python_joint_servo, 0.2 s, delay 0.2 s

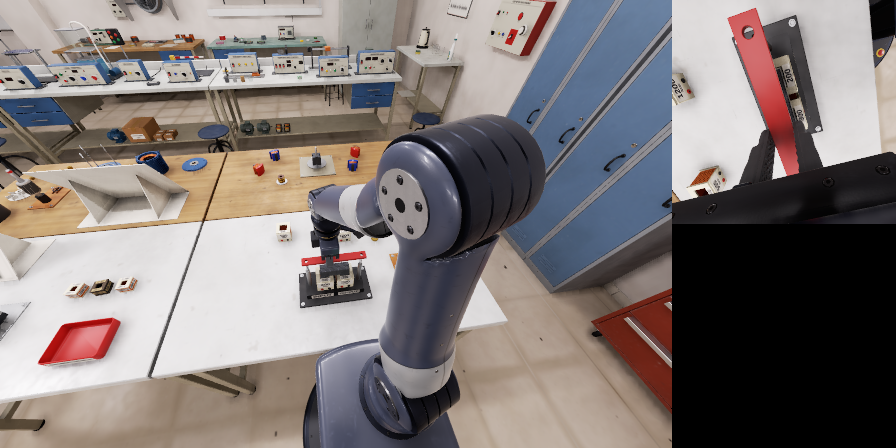R joints -19 20 106 0 54 109, 391 112 187, 0 0 -100, -100 0 0, 24. Torso joints 576. Base. Head -8 48. Camera 19 143 750, 66 -9 -74, -14 -99 0
arm.servo_j([-0.326, 0.346, 1.859, -0.004, 0.934, 1.900])
arm.gripper.move(0.024)
torso.move(0.576)
base.move(0.000, 0.000, 0.000)
head.move(-0.139, 0.836)

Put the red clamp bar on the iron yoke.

arm.servo_j([-0.324, 0.365, 1.872, -0.005, 0.903, 1.899])
arm.gripper.move(0.000)
